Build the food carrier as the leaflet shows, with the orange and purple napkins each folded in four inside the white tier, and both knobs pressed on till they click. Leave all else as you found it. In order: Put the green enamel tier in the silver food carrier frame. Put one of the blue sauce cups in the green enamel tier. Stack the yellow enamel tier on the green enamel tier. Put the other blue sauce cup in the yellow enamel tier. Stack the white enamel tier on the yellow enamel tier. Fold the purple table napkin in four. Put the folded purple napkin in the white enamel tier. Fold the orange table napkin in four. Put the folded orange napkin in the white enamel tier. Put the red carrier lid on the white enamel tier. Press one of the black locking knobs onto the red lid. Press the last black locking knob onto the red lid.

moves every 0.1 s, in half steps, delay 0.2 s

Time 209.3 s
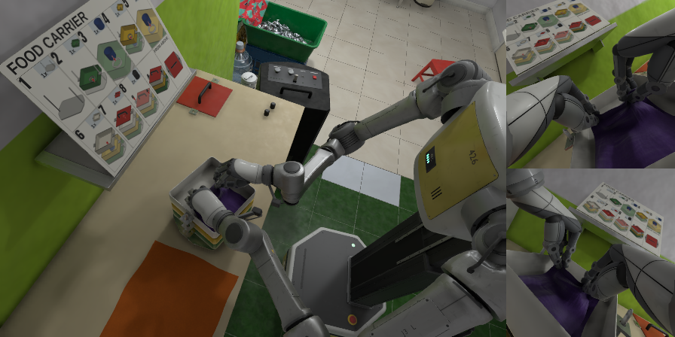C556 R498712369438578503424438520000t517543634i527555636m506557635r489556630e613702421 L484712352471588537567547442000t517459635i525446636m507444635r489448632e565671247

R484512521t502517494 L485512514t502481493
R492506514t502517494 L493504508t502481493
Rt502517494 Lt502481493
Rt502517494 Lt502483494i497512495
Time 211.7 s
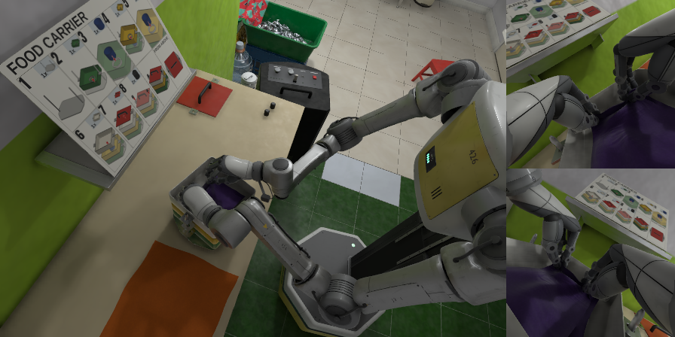C556 R493715373437578503424438520000t517543634i527555636m506557635r489556630e612700423 L479715355470588537567547442000t517459634i526445636m507443635r489448632e585701281

Rt499492500i500511500m500511500r500511501 Lt499508500i500488500m500490500r500489500
Rt499491500i500515500r500508500 Lt499509501i499486500r500488500
Ri499515499 Li499494499
Rt499497500i499506499r500502500 Lt500502500
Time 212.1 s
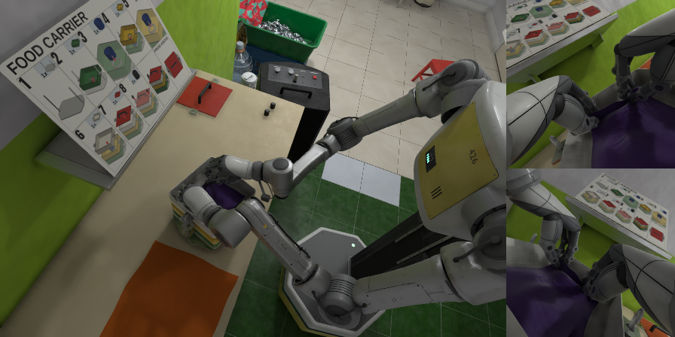C556 R494715373438578503424438520012t516536634i526563636m506566635r489567631e612700423 L479715355470588537567547442015t516465634i526434636m507434635r489436632e585700280

Ri499500500 Lm500499500
R503494499t500499500i500499500m500502500r500502500 L502494501m500499500
R503476499t499496500i500503500m500505500r500505500 L504474500t499504500i500496500m500495500r500496500
R504456498i500504500 L505452499t500502500i500498500m500498500r500498499
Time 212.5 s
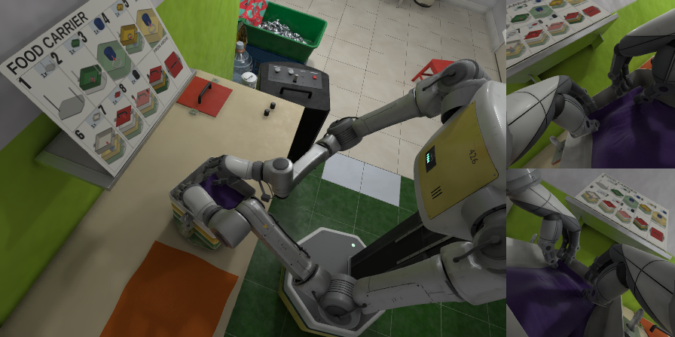C556 R494715373438578503424438520019t516533634i525568636m506568635r489569631e612700423 L479715355470588537567547442018t516466634i525432635m507432635r489431632e585700280

R505446499498500499500e483488506 L505440496t499505500i500495500m500495500r500495500
R505444499499502495500e475484507 L504436486498498496500t499507500i500494500m500494500r500494500
R505450496499506486500t499496500i500504500m500503500r500504500e461476500 L502432464488492489500t498510500i500491500m500490500r500491500
R508460491497510477500t499493500i500507500m500507500r500507500e450468494 L499440442480488482500t498510500i500490500m500490500r500490500
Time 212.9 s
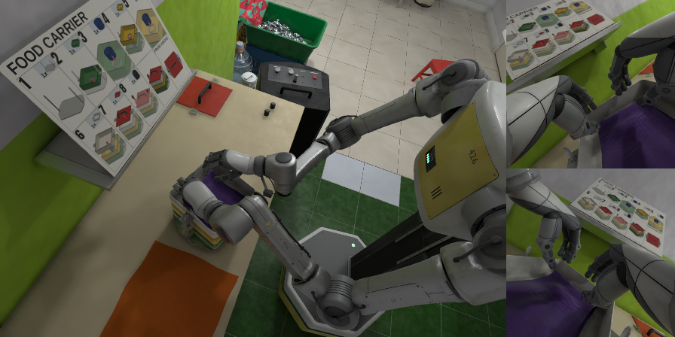C556 R494703373440580502422441522028t515529634i525572636m506573635r489573631e609698424 L480701352472589535569544442032t515473634i525425635m507425635r489425632e582698279

R510470490495512472500t498490500i500510500m500510500r500510500e447462492 L496464419480486479500
R510476490496512467500e443458490 L497494406479484476500
R509476492496512467500e442456488 L497524408477484475500
R511478493495514469500e449456484 L498546418476486477500
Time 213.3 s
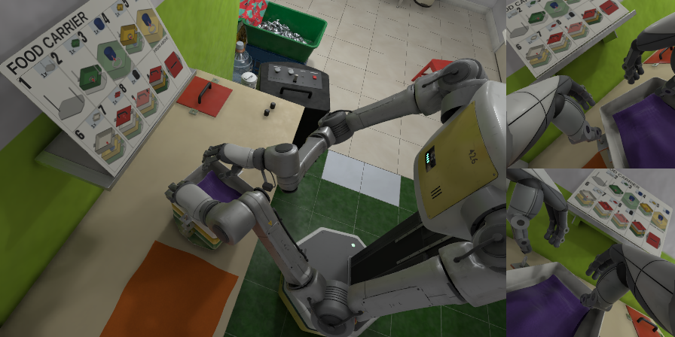C556 R496698371456590504414457529046t514520634i525582636m506582635r489583631e598691423 L479696336482596520579526445048t513481634i525417635m507417635r489417632e576693272

R510480494497512473500e459466479 L500556440480488479500
R507484495497508477500 L501556459482490483500
R505488499497506485500 L501542475488492489500
R504490500498504492500 L501524487492494493500
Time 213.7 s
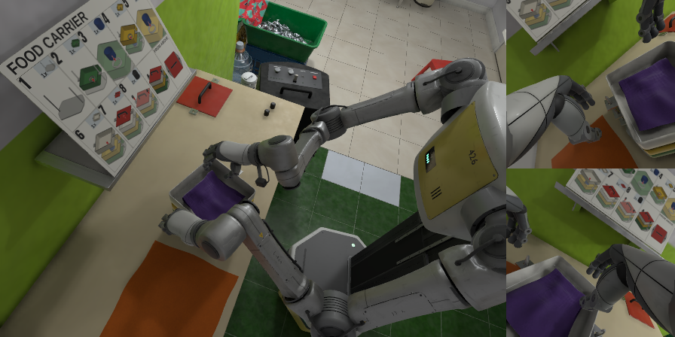C556 R499695369476597503410477538048t513519634i525583636m506583635r489584631e590684419 L479708321497600504587505451048t513482634i525417635m507417635r489416632e574691268

L503510495
hold
hold
hold
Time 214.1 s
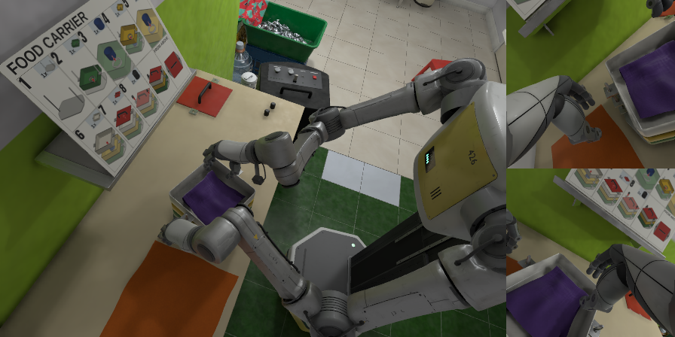C556 R499694369480598503410480540048t513519634i525583636m506583635r489584631e589683417 L479711319500600501588500453048t513482634i525417635m507417635r489416632e574691268

hold
hold
R502498504
R501498505 L502496504
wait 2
R503498502
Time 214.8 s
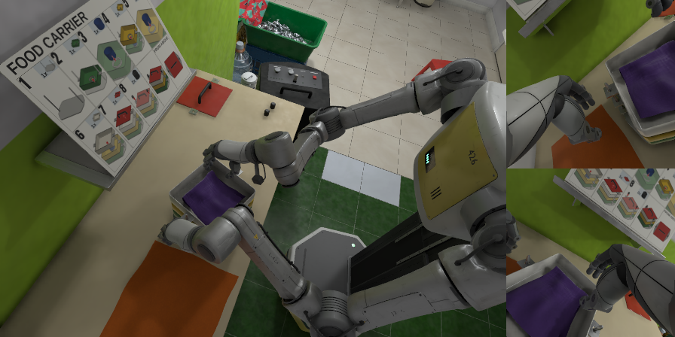C556 R499694369480598503410480540048t513519634i525583636m506583635r489584631e589683417 L479711319500600501588501453048t513482634i525417635m507417635r489416632e574690268

B502504502
B507515507
B513528512
B518540517
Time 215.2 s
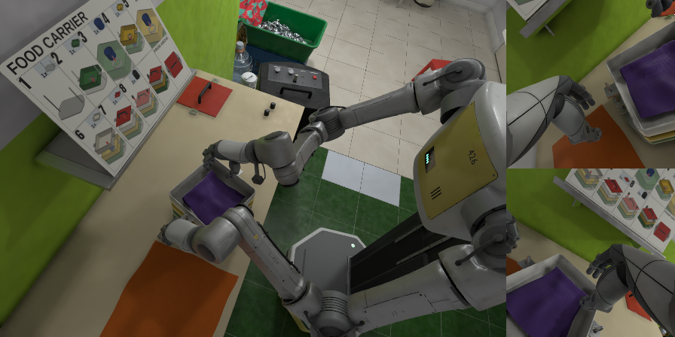C556 R498694367479598502410480539048t513519634i525583636m506583635r489584631e586683414 L478711316500600500589501454048t513482634i525417635m507417635r489416632e573690265

B521548521
R501500491503500499500 B522552523
B522551523
R507494504 B520544520
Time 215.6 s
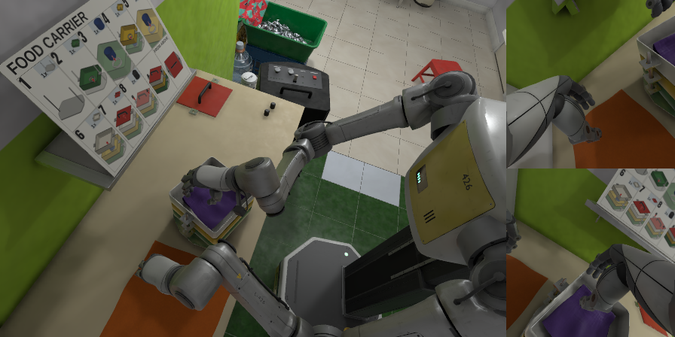C556 R483694336480598502408481533048t513519634i525583636m506583635r489584631e570683391 L466712285500600501591500459049t513482634i525417635m507417635r489416632e565690241

B516535516
B510523510
B504510504
hold
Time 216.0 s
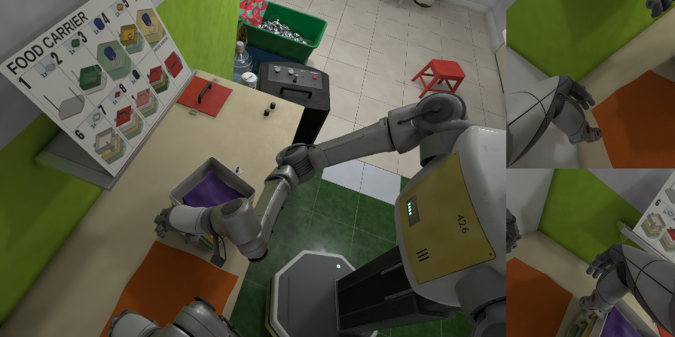C556 R473694313480598501406480529048t513519634i525583636m506583635r489584631e557683372 L460712261500600501593501464049t513482634i525417635m507417635r489416632e560691222

hold
hold
hold
L500502493500500500500
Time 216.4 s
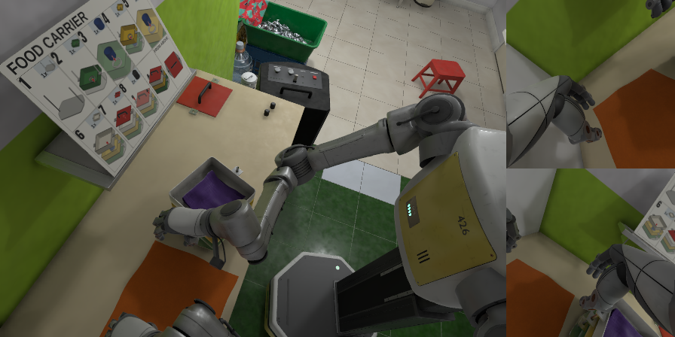C556 R474694314480598501406480529048t513519634i525583636m506583635r489584631e557683372 L461711262500600501593501464049t513482634i525417635m507417635r489416632e560690222

hold
hold
hold
hold
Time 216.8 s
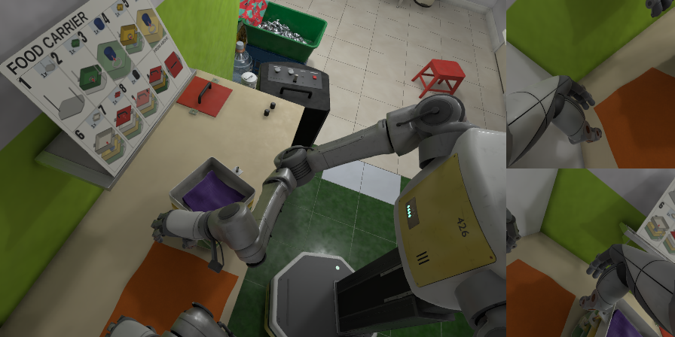C556 R474694313480598501406480528048t513519634i525583636m506583635r489584631e557683371 L460711261500600501593501464049t513482634i525417635m507417635r489416632e560691222

R517514487499502497500 L502526501
R529536473499502495500 L503556499
R533562479501504491500 L504580498
R531582495500504488500 L503590499
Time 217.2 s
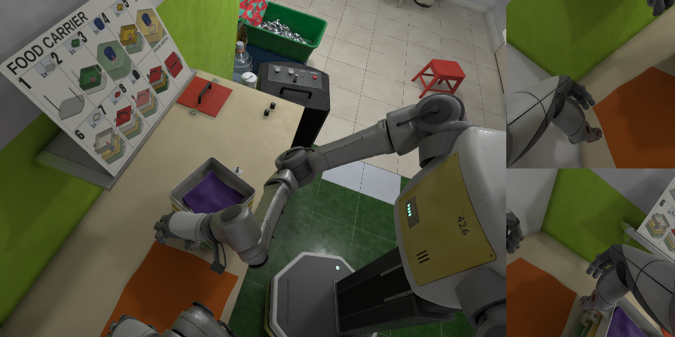C556 R477698310482598501406482529048t513519634i525583636m506583635r489584631e559685369 L460718261500600501593500464049t513482634i525417635m507417635r489416632e562692222

R527594506500504488500e529528503 L503586502
R519596511499504490500e525522505 L503572502
R507596508499504490500e521516496 L503548502
R498594503497504489500e512510486 L503530499499498502500
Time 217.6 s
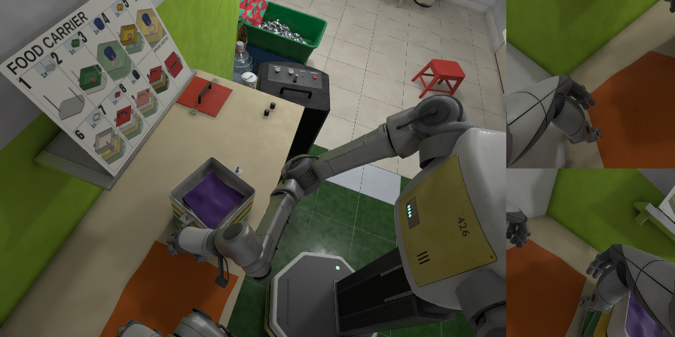C556 R482718310490600501406490533048t513519634i525583636m506583635r489584631e565692369 L460736261500600501593500464049t513482634i525417635m507417635r489416632e566696225

R491580499499504490500 L503514499
R488564497500504493500
R489544498499502495500
R493526500
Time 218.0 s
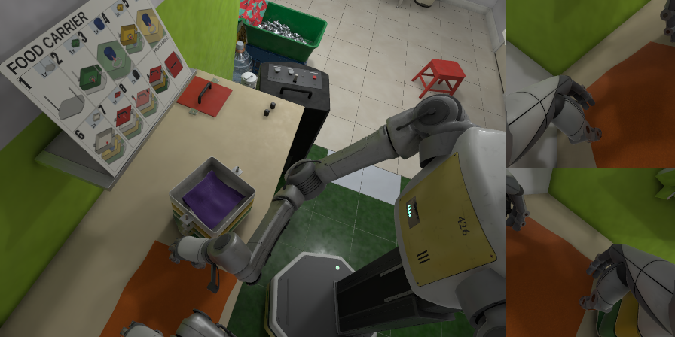C556 R481737310498600501407498536048t513519634i525583636m506583635r489584631e567693365 L460741260499600500593501464049t513482634i525417635m507417635r489416632e568697226

R496510502
hold
R502498501
hold
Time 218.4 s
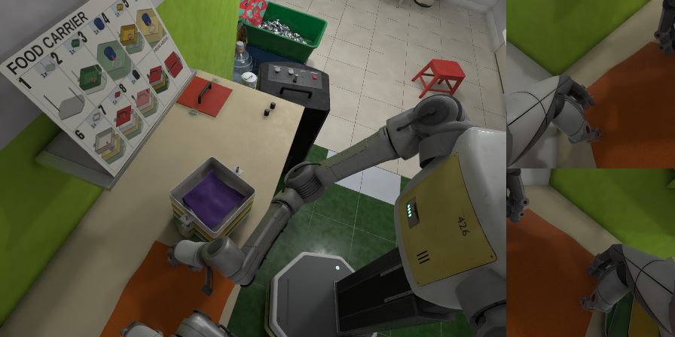C556 R479741310499600500407499536048t513519634i525583636m506583635r489584631e567693363 L460741260499600500593501464049t513482634i525417635m507417635r489416632e568697226

R504500500 L504500500
R510508499500502500500 L510510499
R515520497 L515520497499502502500
R513528498 L513526498
R507530500 L507528500
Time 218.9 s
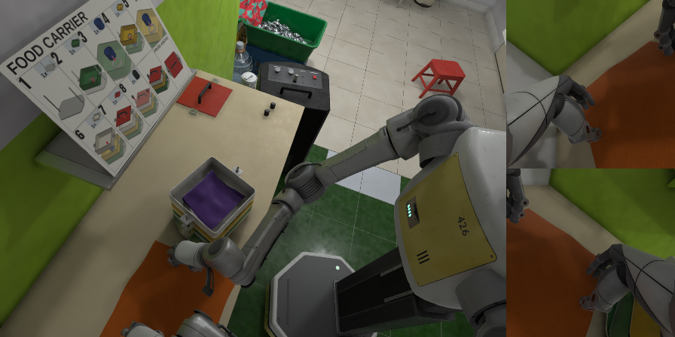C556 R480742309499600500407499536048t513519634i525583636m506583635r489584631e568694363 L462742260499600500593501464049t513482634i525417635m507417635r489416632e569698225

R503524502 L503526502
R502516501 L502518501
R502508501 L502508501
hold
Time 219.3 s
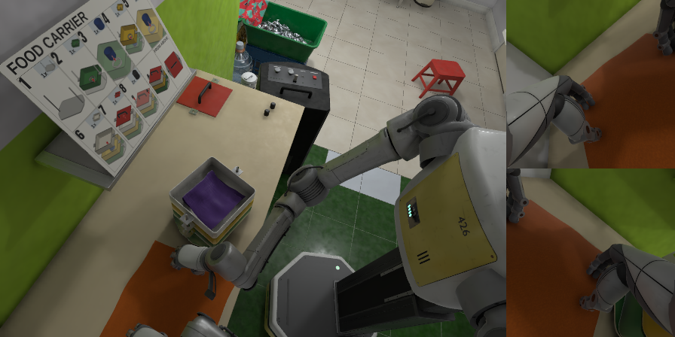C556 R481748309499600501407499536049t513518634i525583636m506583635r489584631e570695361 L463749260499600500593501463049t513482634i525417635m507417635r489416632e570699226

hold
Rt500499500
hold
R502506501
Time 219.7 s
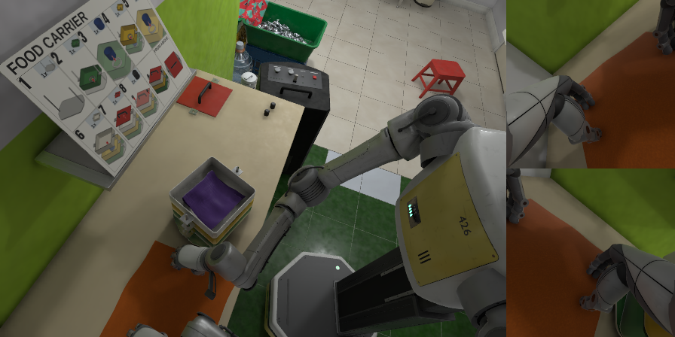C556 R481748309499600500407499536048t513519634i525583636m506583635r489584631e570695361 L463749260499600500593501463049t513482634i525417635m507417635r489416632e570699226

Rt500502500i500498500m500499500r500498500 L502506501t500497500i500502500m500501500r500502500
Rt501505500i500495500m500495500r500495500 Lt501494500i500505500m500505500r500505500
Lr500505500
Ri500495500m500495500r500495500 Li500505500m500505500r500505500
Rt501504500i500495500m500495500r500495500 Li500505500m500505500r500506500
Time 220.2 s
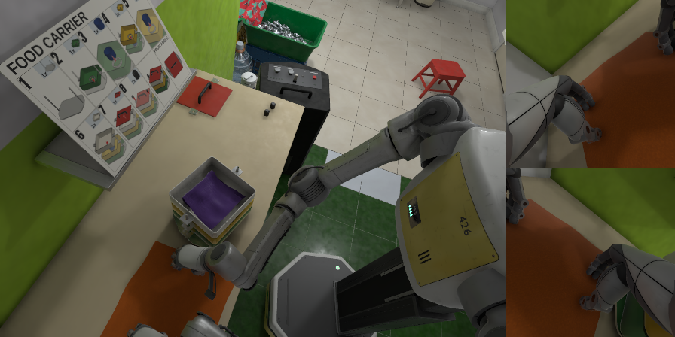C556 R482748308499600500407499536043t514520634i525580636m506579635r489580631e570695361 L463749260499600500593501463044t513481634i525421635m507421635r489420632e570699226

Rt501504500i500495500r500495500 Li500505500m500505500r500505500
Rt501504500i500495500m500495500r500495500 Lt501494500i500505500m500505500r500506500
Rt501505500i500495500m500495500r500495500 Li500505500m500505500r500506500
Rt501505500i500495500r500495500 Lt501493500i500505500m500505500r500506500
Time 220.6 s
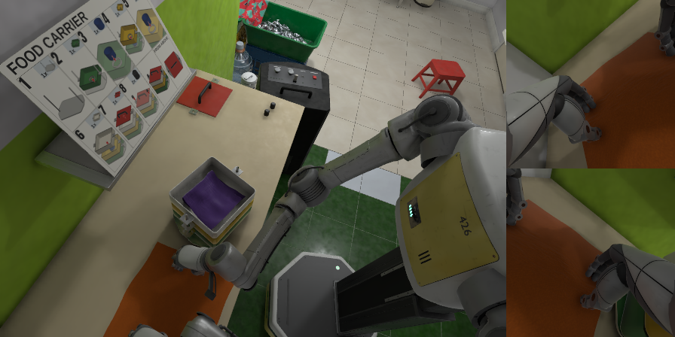C556 R481748308499600500407499536036t514522634i525575636m506574635r489574631e570695361 L463749260499600500593501463038t513481634i525426635m507427635r489427632e570699226

Rt501505500i500495500m500495500r500495500 Lt501492500i500505500m500505500r500506500
Rt501505500i500494500m500495500r500495500 Lt501492499i500505500m500505500r500506500
Rt501505500i500494500r500495500 Lt502490499i500505500m500505500r500506500
Rt501506500i500494500m500496500r500495500 Li500506500m500505500r500506500
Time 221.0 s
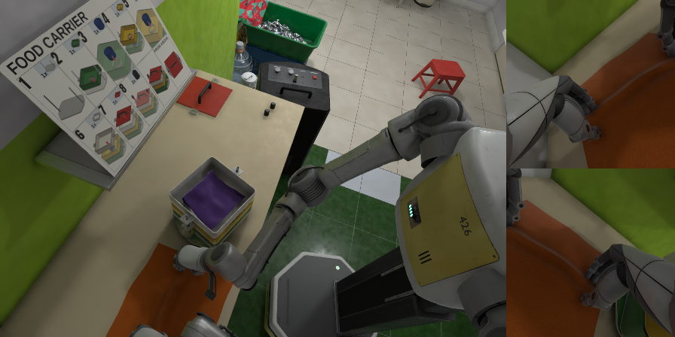C556 R481748308499600500407499536027t514526634i525569636m506568635r489568631e570695361 L463748260499600500593500463030t514479635i525432636m507433635r489435632e570699226

Rt501506500i500493500m500496501r500495500 Lt501493500i500506500m500505500r500506500
Rt501506500i500493500m500496501r500495500 Lt501494500i500506500m500505500r500506500
Rt501506500i500493499m500495500r500495500 Lt501493500i500506500m500505500r500506500
Rt501506500i500492499m500494500r500495500 Lt501492500i500506500m500505500r500506500
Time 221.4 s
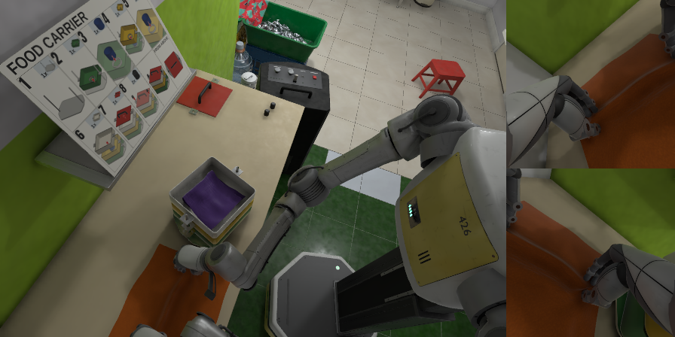C556 R481748308499600500407499536014t516532634i525562636m506562636r489561631e570695361 L462748260499600500593501463017t515473635i525439636m507439635r489443632e570699226

Rt501506500i500493499m500495500r500495500 Lt502491500i499507500m500505500r500505499
Rt501506500i500493499m500495500r500495500 Lt502489499i499507499m500506500
Rt501507500i499493499m500494500r500495500 Lt502488499i499506498m500506500
Rt500503499i499496499m500497499 Lt502489499
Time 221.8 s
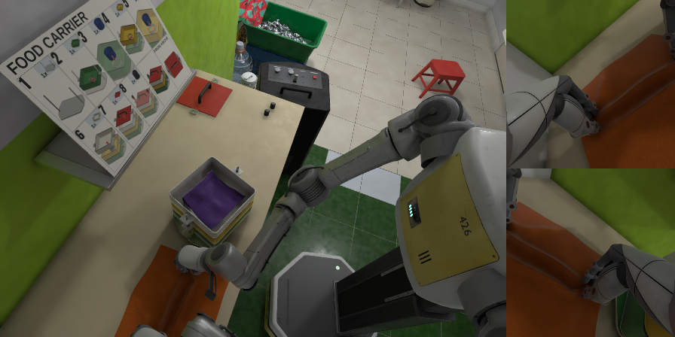C556 R482748308499600500407499536003t516536635i526556636m506555636r489554632e570695361 L463748260499600500593501463005t515468635i525447635m507446636r489449631e570699226

Rt501510497i498494498m500498499 Lt502490499
Rt502518494i497490496m500496497 Lt502489499
Rt503523493i497488496m500495498 Lt502488498
Rt503523493 Lt502488498
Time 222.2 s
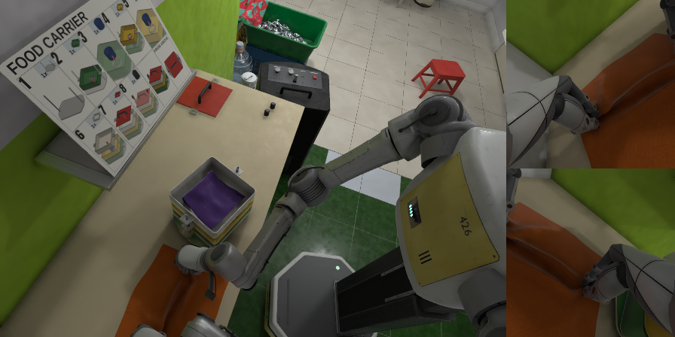C556 R481748308499600500407499536000t516537635i525554636m506552635r489552631e569694361 L463748260499600500593501463000t516464636i525449635m507448636r489449631e570698226

Rt503522493 Lt502491498i500498501
Rt502521493 Lt502485496i499502500m499504498
Rt502521493 Lt503479493i498506498m499506497
Rt502521493 Lt503475491i498509496m499507496
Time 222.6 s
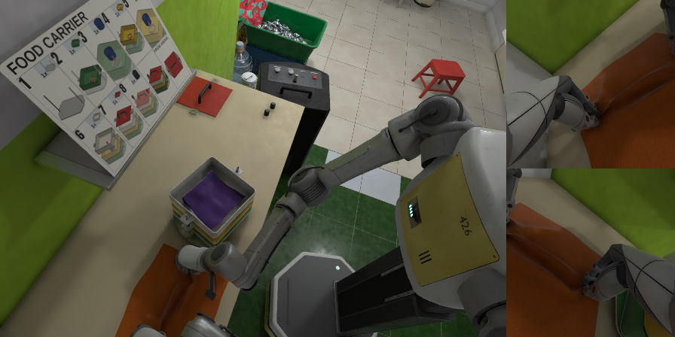C556 R482748308499600500407499536000t516538635i526555636m507552635r489552631e569695361 L463748260499600500593501463000t516461636i525447635m507447636r489449631e570699226

Rt502521493 Lt503477492
R501504505t502521493 L502504501t503478492
R501488505t502521493e493496508 L502488501t503478492
R501470505t502521493e491494511 L503468502t502479492
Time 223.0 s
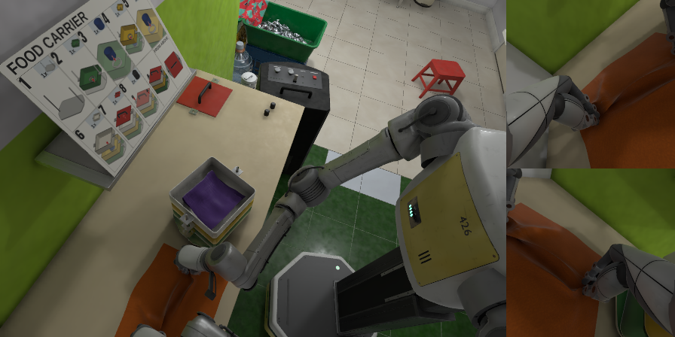C556 R481748308499600500407499536000t516538635i526555636m507552635r489552631e570695361 L462748260499600500593501463000t517458635i524450634m507446636r489449631e570699226

R502462504t502521493e492494507 L503460502t502479492i498507497
R505464503t502521493e494494503 L503464502t502479492
R505478503t502521493e493494500 L503478502t502480492
Rt502521493 Lt502480492
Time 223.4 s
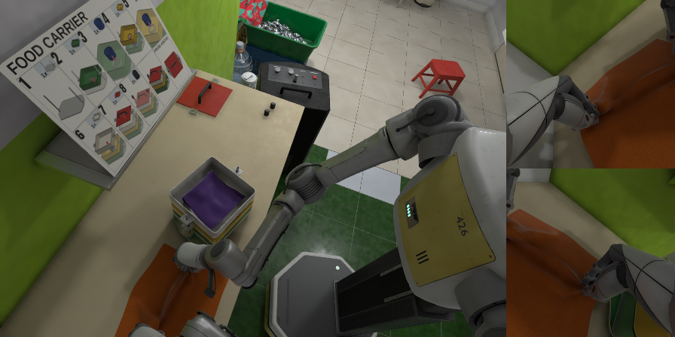C556 R481742309499600500407499536000t516538635i525554635m507554636r489552631e568694364 L462742260499600500593501464000t517457635i525449635m507446636r489449631e570698225

Rt502521493 L502498501t502480492
Rt502521493 Lt502480492
R502498501t502521493 Lt502480493
Rt502521493 Lt502480493
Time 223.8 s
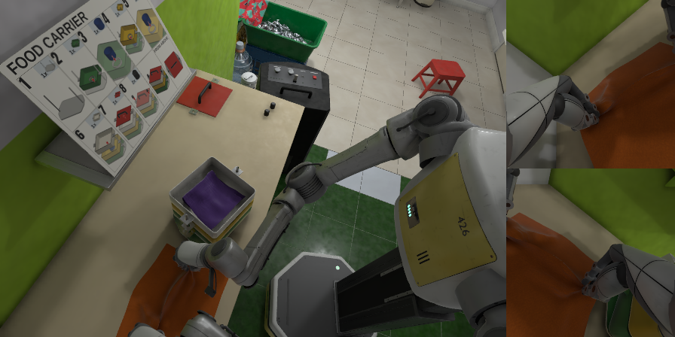C556 R481741309499600500407499536000t516539635i525554635m507554636r489552631e568694364 L462741260499600500593501464000t517457635i525449635m507446636r489449631e570698225

Rt502521492e480484514 Lt502480493
Rt502521492e460466533 Lt502480492
R502498501t502521492e450456538 Lt502480492
Rt502521493e451450534 Lt502480492
Rt502521493e451446529 Lt502480492
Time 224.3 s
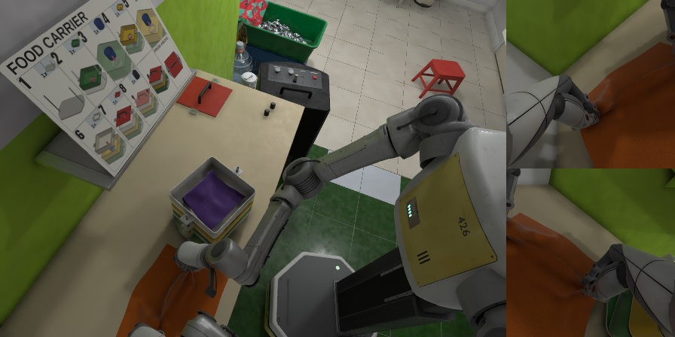C556 R482741309499600501407499536000t516538635i525554635m507554636r489552631e562688370 L463741260499600500593501464000t517457635i525449635m507446636r489449631e570698224

Rt502521493e458452522 Lt502480493
R502498504t502521493 Lt502480493
Rt502521493 Lt502480492
Rt502521493 Lt502480492
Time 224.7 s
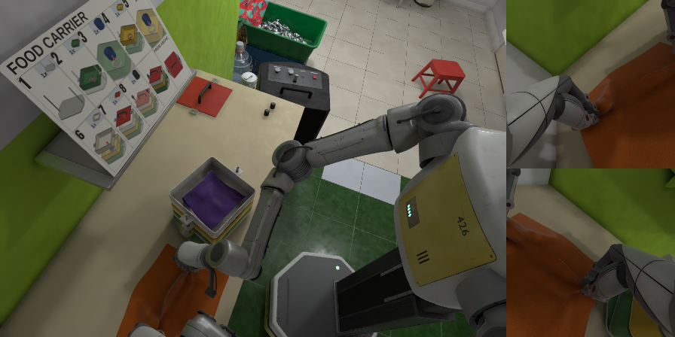C556 R481741309499600501407499536000t516539635i525554635m507554636r489552631e554680375 L463741260499600500593501464000t517457635i525449635m507446636r489449631e570698224

Rt502521492 Lt502480492
Rt502521492 Lt502480492
R502484501t502521492 L502484501t502480493
R502460501t502521493 L502460501t502480493
R501440503t502521493e484476512 L503438502t502480492
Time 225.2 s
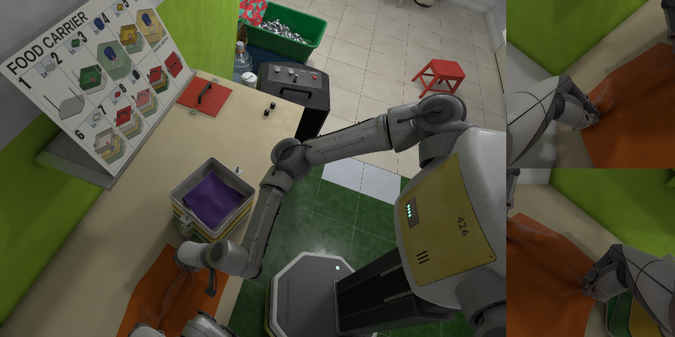C556 R482741309499600500407499536000t516538635i525554635m507554636r489552631e554679375 L463741260499600500593501464000t517457635i525448635m507446636r489449631e570698224

R503426502t502521493e479470513 L503426502500498500500t502480492
R501416503501498503500t502521493e479470513 L503416502501498503500t502480492
R501410503502496504500t502521493e480468511 L504408500502498504500t502480492
R499404502501496505500t502521493e478464510 L506402501501498505500t502481493
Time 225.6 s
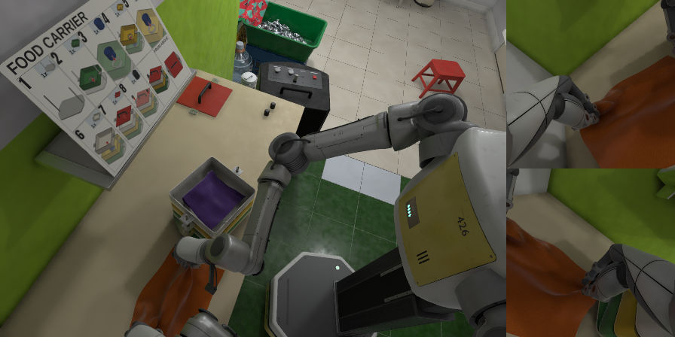C556 R481725309498600500407498536000t516539635i525554635m507554636r489552631e550674378 L463725260498600500593502465000t517456635i525448635m507446637r489449631e567696222

R501398503501498505500t502521492e476462509 L507398500501496505500t502481493
R501396503501496505500t502521492e475460507 L507398500501496505500t502481493
R501396503501496505500t502521492e476456505 L506394501501496505500t502481493
R498396503503496506500t502521493e476454502 L506394501501496505500t502481493
